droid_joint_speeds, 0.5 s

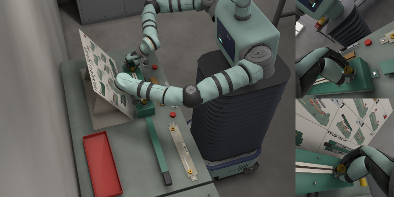R joints 74 47 -66 111 89 -131 155, 519 -148 89, 0 0 -100, 82 -57 0, 26, tips 13 20 105, 18 59 106, 3 59 105. L joints 86 29 -69 54 160 -125 -67, 520 77 89, 0 1 -100, 91 43 0, 26, tips 13 -20 104, 17 -59 105, 4 -58 105. Torso joints 214. Base. Camera 743 1011 1245, -16 -62 -76, -96 28 -3

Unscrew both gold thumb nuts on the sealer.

[0.00, 0.00, 0.00, 0.00, 0.00, 0.00, -0.01, 0.98, 0.000, 0.014, 0.000, -0.001, -0.018, 0.000, -0.001, -0.013, 0.000, -0.02, 0.02, 0.02, 0.03, -0.03, 0.03, -0.01, 0.81, 0.000, -0.009, 0.000, 0.000, 0.015, 0.001, 0.000, 0.014, 0.000, 0.000, 0.000, 0.000, 0.000]
